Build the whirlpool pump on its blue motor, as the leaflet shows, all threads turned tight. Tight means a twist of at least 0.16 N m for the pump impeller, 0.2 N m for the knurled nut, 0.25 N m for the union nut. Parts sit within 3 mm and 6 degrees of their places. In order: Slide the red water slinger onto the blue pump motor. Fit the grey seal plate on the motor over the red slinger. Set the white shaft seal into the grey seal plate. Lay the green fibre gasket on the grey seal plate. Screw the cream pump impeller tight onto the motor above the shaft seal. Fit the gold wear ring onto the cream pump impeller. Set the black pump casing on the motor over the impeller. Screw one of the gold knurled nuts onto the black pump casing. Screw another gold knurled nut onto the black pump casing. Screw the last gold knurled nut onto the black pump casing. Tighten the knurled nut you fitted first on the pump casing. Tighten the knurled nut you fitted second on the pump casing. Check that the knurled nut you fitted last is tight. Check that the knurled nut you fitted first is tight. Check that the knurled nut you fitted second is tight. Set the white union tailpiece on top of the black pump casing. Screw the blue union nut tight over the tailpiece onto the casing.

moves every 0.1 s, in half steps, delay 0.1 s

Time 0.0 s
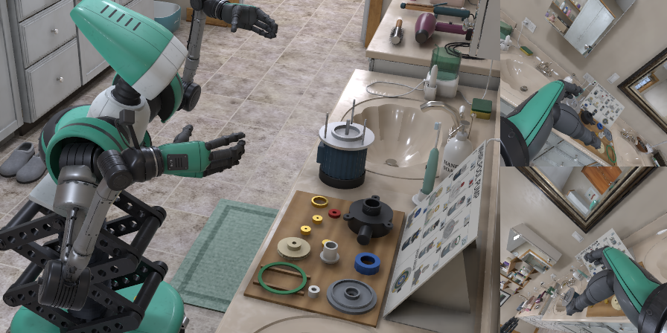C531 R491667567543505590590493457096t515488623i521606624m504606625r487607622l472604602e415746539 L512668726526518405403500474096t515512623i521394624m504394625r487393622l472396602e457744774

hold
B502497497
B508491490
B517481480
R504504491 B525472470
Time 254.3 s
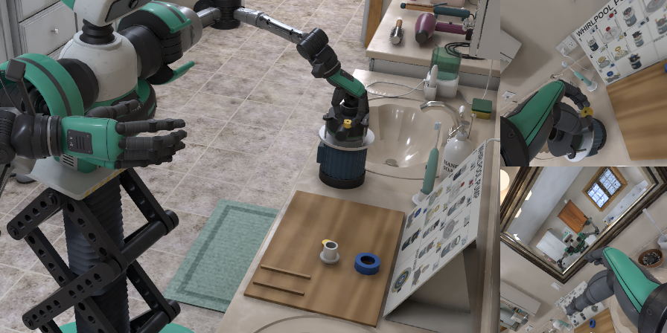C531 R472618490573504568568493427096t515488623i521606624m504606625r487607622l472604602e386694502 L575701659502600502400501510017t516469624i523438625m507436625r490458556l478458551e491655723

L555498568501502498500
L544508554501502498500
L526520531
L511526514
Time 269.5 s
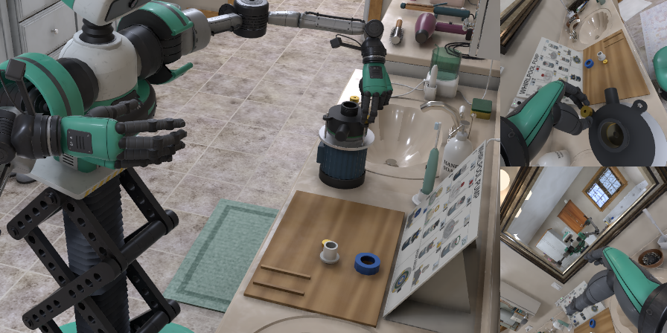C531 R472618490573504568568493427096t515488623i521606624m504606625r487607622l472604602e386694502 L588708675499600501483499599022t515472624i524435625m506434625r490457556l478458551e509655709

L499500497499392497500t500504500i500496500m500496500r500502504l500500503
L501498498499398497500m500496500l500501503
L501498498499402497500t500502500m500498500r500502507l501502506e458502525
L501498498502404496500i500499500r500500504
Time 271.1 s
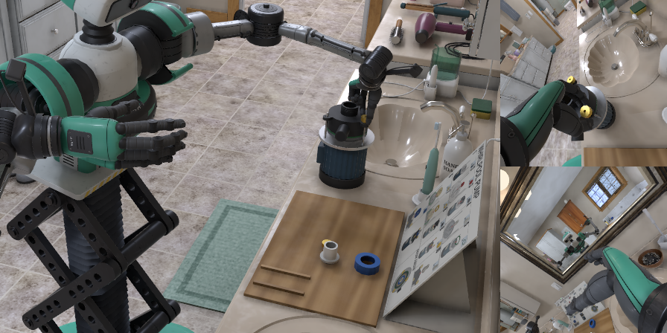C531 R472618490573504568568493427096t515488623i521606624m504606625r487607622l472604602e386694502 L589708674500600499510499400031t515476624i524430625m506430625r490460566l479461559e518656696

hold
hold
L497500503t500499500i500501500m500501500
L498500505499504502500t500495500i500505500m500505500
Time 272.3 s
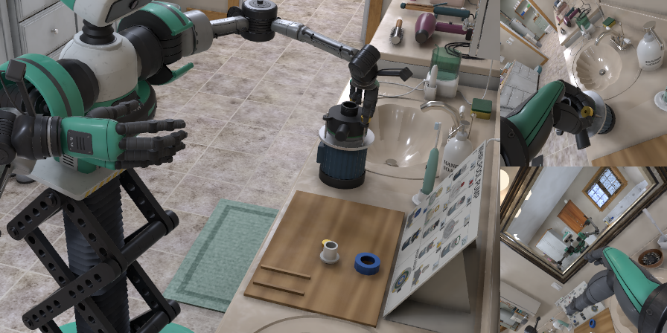C531 R472618489573504568568493427096t515488623i521606624m504606625r487607622l472604602e386694502 L588708675499600500464500407019t516470624i524437625m506436625r490460566l479461559e514655702

L497500501497614501500t500482494r500500497l501500497
L497500501498614499500t500481494i499510497m500510496r500500497
L497500501498614499500r500500497l500500498
L497500501497614501500r500500497l500500498
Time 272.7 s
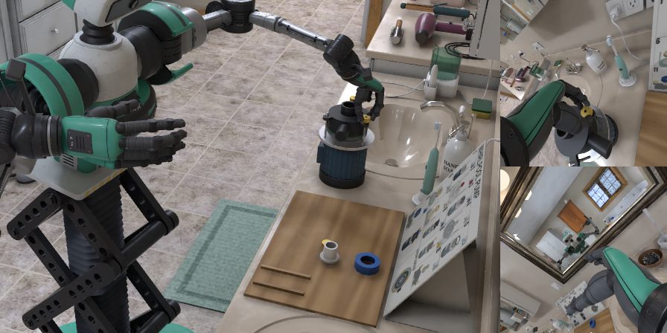C531 R472618490573504568568493427096t515488623i521606624m504606625r487607622l472604602e386694502 L588707675499600500408500461017t516469624i524437625m506436625r490460562l479461556e500655717

L497500501497608501500
L499502502497600501500t500482494r500499497l500499498
L499502502497596501500
L499500502496594500500
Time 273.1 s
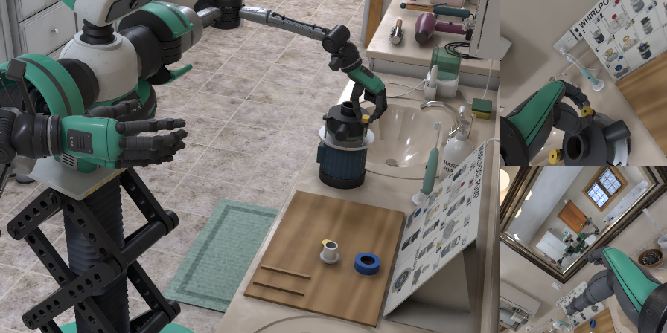C531 R472618490573504568568493427096t515488623i521606624m504606625r487607622l472604602e386694502 L588707675499600501409499542017t515468624i524438625m507436625r491460558l479460553e491655722

L499500502497594501500r499499499l500499499
L499502502497598501500
L499500502497606501500
L502500501497612501500r500499499l500499499e583498436
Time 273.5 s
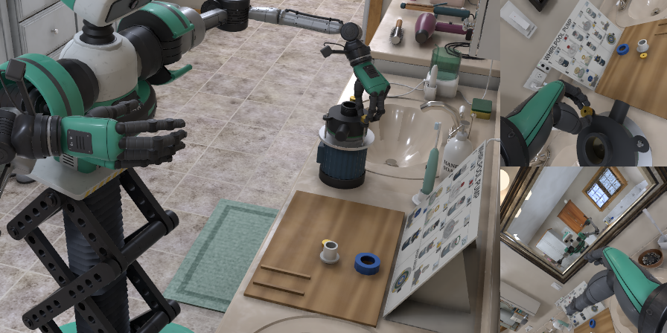C531 R472618490573504568568493427096t515488623i521606624m504606625r487607622l472604602e386694502 L588707675500600500457500590017t515468624i524438625m507436625r490459557l478459552e500655717

L502500501499614502500
L502498501500610500500
L502500501502602501500t502482494r500499499
L500498500501572503500
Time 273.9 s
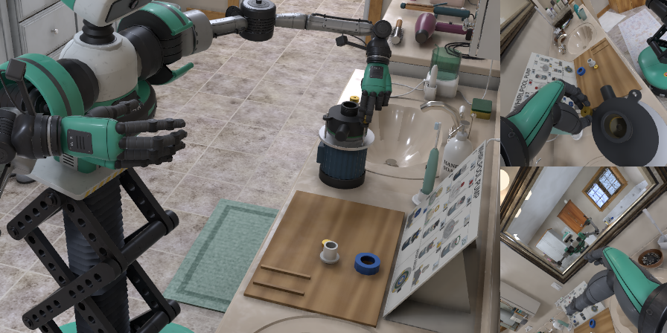C531 R472618490573504568568493427096t515488623i521606624m504606625r487607622l472604602e386694502 L588708675501600499531501595017t515469624i524438625m507436625r490458556l478458551e517655698

L500498500501534503500
hold
hold
hold
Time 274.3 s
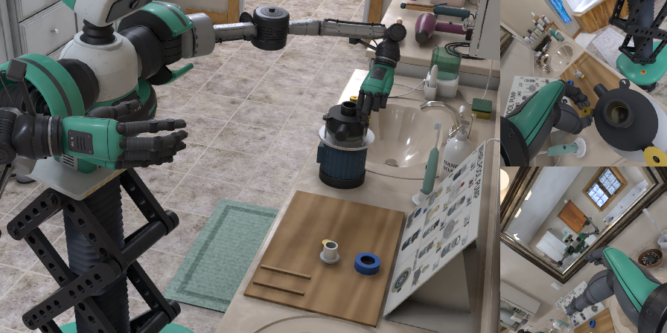C531 R472618490573504568568493427096t515488623i521606624m504606625r487607622l472604602e386694502 L588708675500600499545501589017t516469624i524438625m507436625r490458556l478458551e521656691

L498498499
Lt500488496i499506498m499506498
L498498499500494500500t500497500i500501500m500501500
L500500500501478498500t500501500i500499500m500499500
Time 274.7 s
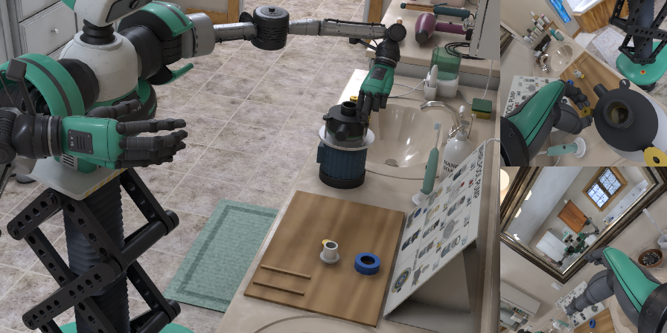C531 R472618490573504568568493427096t515488623i521606624m504606625r487607622l472604602e386694502 L588708675499600500544501590018t516470624i524438625m506436625r490458556l478458551e521656692

L499502502501440498500t500501500i500498500m501498500e446492583
L497502501501406498500t501501500i500498500m500498500
L497500501498386499500t501502500i500497500m500498500
L498500499498382499500t500505500i500493500m500495500r500501502l500501501
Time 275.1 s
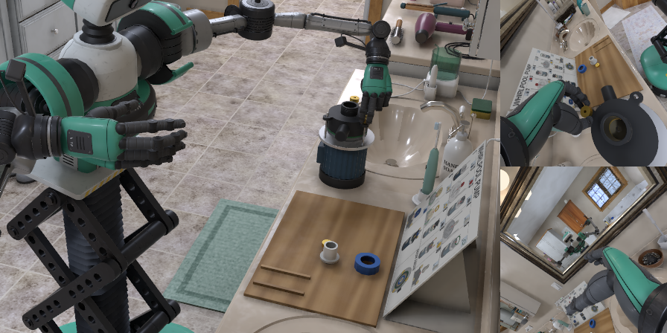C531 R472618489573504568568493427096t515488623i521606624m504606625r487607622l472604602e386694502 L588708675500600501500499600022t516472625i524436626m507433626r490458556l478458551e513655705

L498498499499386497500i499494500m500496500r500503503l500500503
L499498497499394497500t499503500i499497500m500498500r500502506l500501503
L500498496499400497500r500501504l501502506
L499498497499402497500r500500503
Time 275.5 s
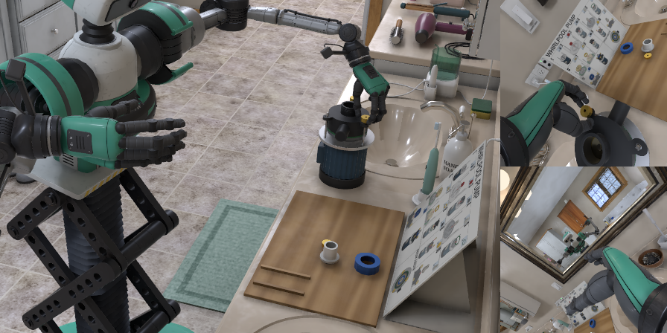C531 R472618490573504568568493427096t515488623i521606624m504606625r487607622l472604602e386694502 L588708675499600500430499571031t516476624i524430626m507430626r490460560l478459554e496655720

L501498498501404498500r500500502l500500503
L501498498501404498500r500500502l500500502
L503498499501404498500r500500502
L503500499503398499500r500500502
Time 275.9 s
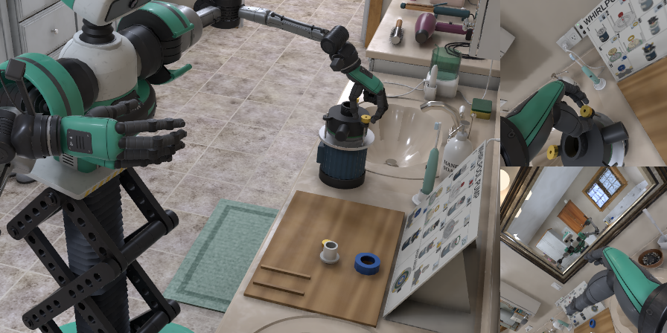C531 R472618490573504568568493427096t515488623i521606624m504606625r487607622l472604602e386694502 L588708675499600499401499512031t515476625i523430626m507430626r490460563l478460558e491654723

L503500499503388499500r500500502
L503500499503382499500
L504498500503380499500e580502437
L503500499504380502500
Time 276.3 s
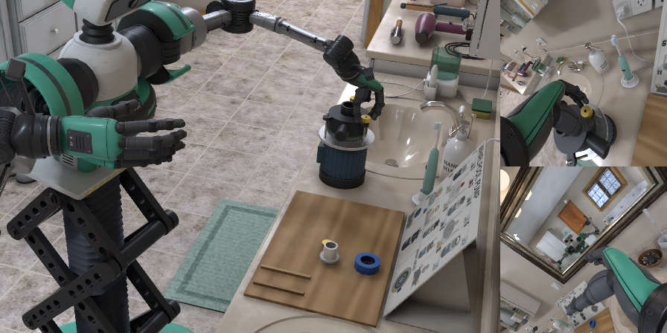C531 R472618490573504568568493427096t515488623i521606624m504606625r487607622l472604602e386694502 L588708675501600498421499439031t515476625i523430626m507430626r490460565l478461559e500655717

L503496497504380502500e582494412
L502500496503382503500
L503496497504384502500
L499498497502418501500
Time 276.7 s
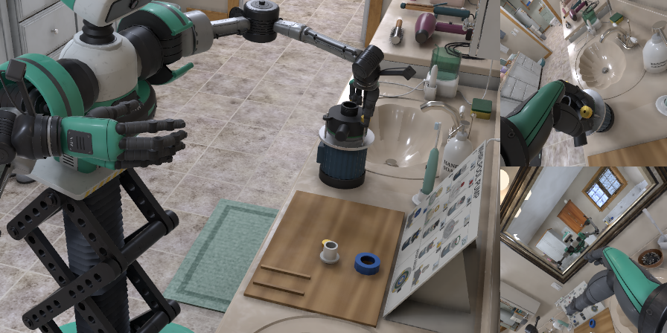C531 R472618490573504568568493427096t515488623i521606624m504606625r487607622l472604602e386694502 L589708674501600499492499400031t515476625i523430626m507430626r490460565l478461559e516655701

L499498497502462501500
hold
hold
L497500503499502502500t500498500i500502500m500502500
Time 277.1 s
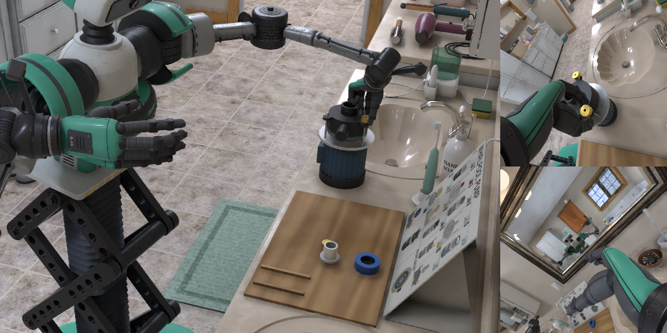C531 R472618490573504568568493427096t515488623i521606624m504606625r487607622l472604602e386694502 L589708674500600500519500402031t515476625i523430626m507430626r490460565l478461559e521656692

L498500505499506502500t500495500i500506500m500506500
L498500505500508500500t500495500
L499500502500510500500t500495500i500506500m500506500
L498500499500518500500t500495500i500506500
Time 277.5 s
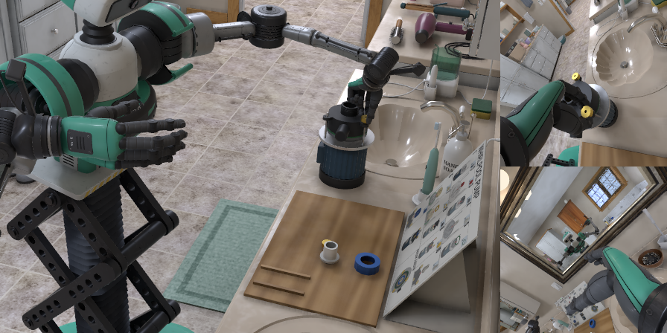C531 R472618490573504568568493427096t515488623i521606624m504606625r487607622l472604602e386694502 L588708675500600500515500401022t515472625i524435626m507435626r490460565l478461559e520656693

L498500499500530500500t500499499i500502499m499502499
L500500500500562500500t500492497i499504498m499504497r500500499
L500500500499594502500t501484495i499508497m499507497r500500497l500500497
L497500501497610501500t501481494i498511497m500509497l501500497
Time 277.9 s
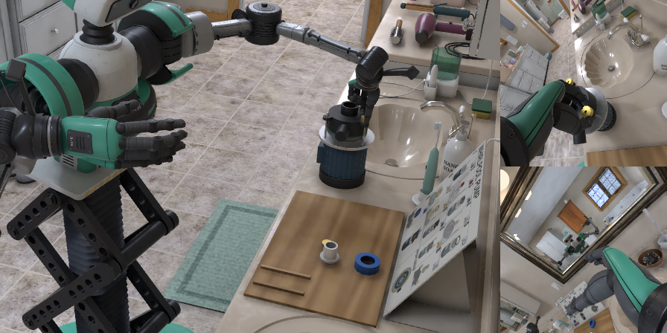C531 R472618490573504568568493427096t515488623i521606624m504606625r487607622l472604602e386694502 L588708675500600500483500401019t516470624i524436625m506437625r490460565l478461559e517656698

L497500501497614501500r500500497
L497500501497614501500t501482494m500509497r500500497l501499498
L498500499498616499500l500499498
L496500498498616499500t500482494r500500497l500500498
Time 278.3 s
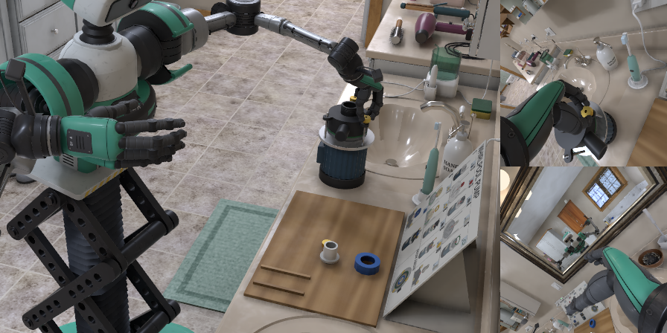C531 R472618490573504568568493427096t515488623i521606624m504606625r487607622l472604602e386694502 L588708675499600500417499444017t516469624i523437626m506438625r490460561l479460555e504655714

L496500498497614501500i499511496r500499497l500500498
L498502499497606501500
Re500498500 L498502499497600501500r500499498l500499498e477506512
L497500501497596501500
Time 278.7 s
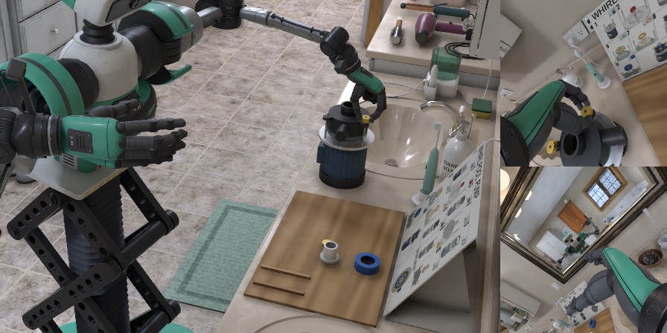C531 R472618490573504568568493427096t515488623i521606624m504606625r487607622l472604602e386694502 L588708675500600501403500526016t515469624i524438625m506437625r490459558l479459553e491655723

L499500502497592501500
L499502502497592501500m500510496r499499499l500499499
L499500502497600503500
L499500502498606504500
